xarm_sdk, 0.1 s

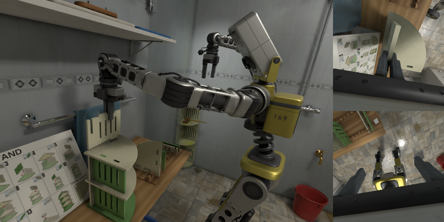R 348 -77 521, 0 0 -100, 0 -100 0, 110. L 467 528 361, 0 0 -100, -98 -21 0, 7. Base. Camera -108 928 602, 57 -77 -28, -79 -61 8
right.set_servo_cartesian([348.1, -77.2, 520.5, -180.0, 0.0, 0.0])
right.set_gripper_position(850)
left.set_servo_cartesian([467.2, 528.2, 360.8, -179.7, 0.2, -77.9])
left.set_gripper_position(56)
base.move(0.0, 0.0, 0.0)

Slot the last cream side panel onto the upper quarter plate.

right.set_servo_cartesian([348.2, -77.3, 520.6, -180.0, 0.0, 0.0])
left.set_servo_cartesian([467.7, 527.3, 357.8, -179.7, 0.2, -77.9])
left.set_gripper_position(0)
